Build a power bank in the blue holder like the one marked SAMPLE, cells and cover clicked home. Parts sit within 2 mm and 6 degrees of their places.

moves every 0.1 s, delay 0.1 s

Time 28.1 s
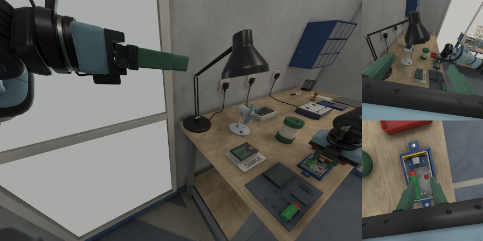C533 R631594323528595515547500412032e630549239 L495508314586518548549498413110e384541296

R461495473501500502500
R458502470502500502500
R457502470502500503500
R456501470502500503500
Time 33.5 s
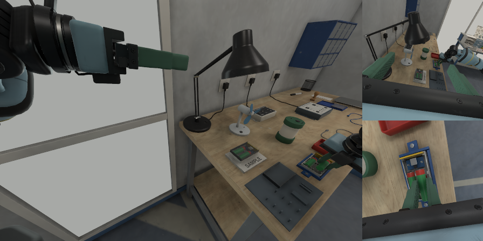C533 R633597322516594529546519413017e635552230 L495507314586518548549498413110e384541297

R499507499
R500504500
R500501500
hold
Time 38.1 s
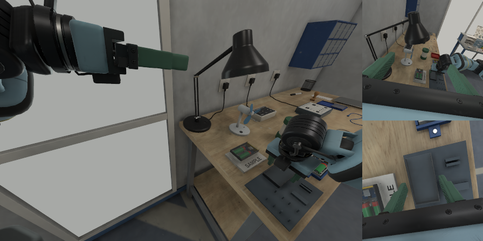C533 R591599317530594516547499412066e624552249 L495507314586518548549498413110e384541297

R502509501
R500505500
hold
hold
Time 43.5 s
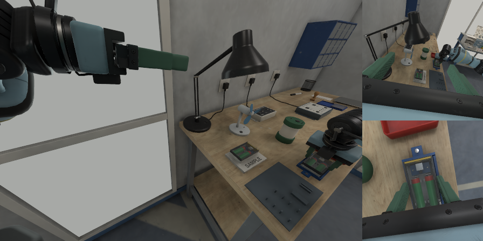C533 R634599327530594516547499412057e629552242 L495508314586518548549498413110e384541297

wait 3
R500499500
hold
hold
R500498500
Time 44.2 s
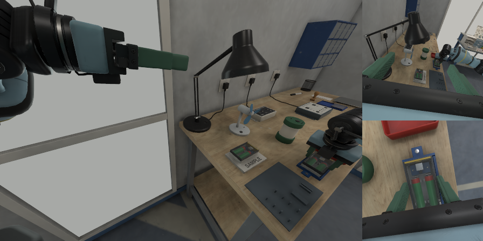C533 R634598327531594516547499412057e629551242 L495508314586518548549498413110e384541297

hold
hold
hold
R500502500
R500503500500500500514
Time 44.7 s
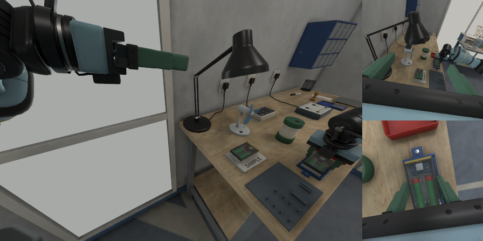C533 R635598327530594516547499412057e629551242 L495508314586518548549498413110e384541297

R500503499500500500513
hold
R500500500
hold
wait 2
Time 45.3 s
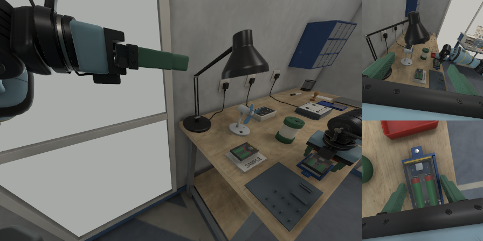C533 R635599327530594516547499412070e629552242 L495508314586518548549498413110e384541297

hold
hold
R499501500
hold
R500501500
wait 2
R500493500
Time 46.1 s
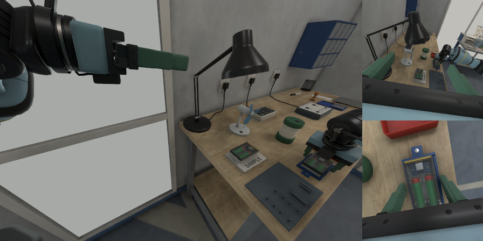C533 R634599327530594516547499412070e629552242 L495508314586518548549498413110e384541297

R499484499
R495472497
R490463493
R484461489e502482497
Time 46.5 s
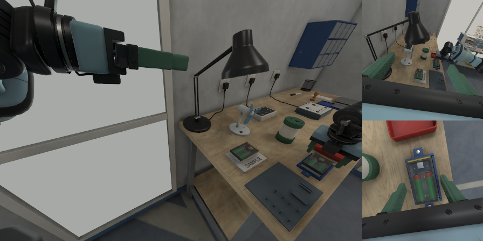C533 R633590326530594516547499412070e629549242 L495508314586518548549498413110e384541297

R481465487e502483496
R484474489
R490484493
R495493497
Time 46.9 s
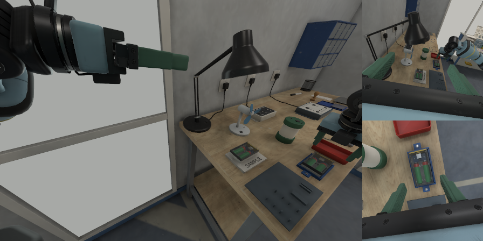C533 R626576321531594516547500412070e630543240 L495507314586518548549498413110e384541297

hold
hold
R500500500
hold
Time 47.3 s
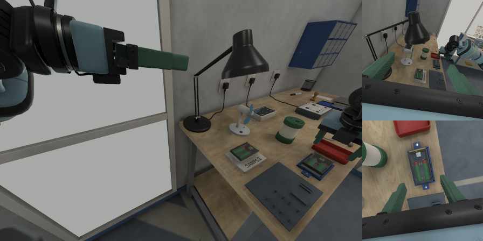C533 R625575321531594516547499412070e630542240 L495508314586518548549498413110e384541297

hold
hold
hold
hold
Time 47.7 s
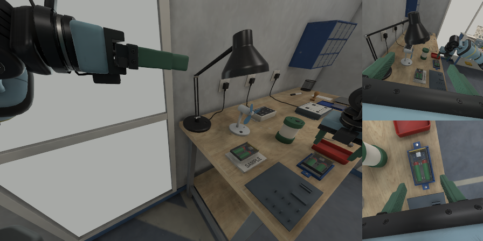C533 R625575321531594516547499412070e630542240 L495508314586518548549498413110e384541297

done
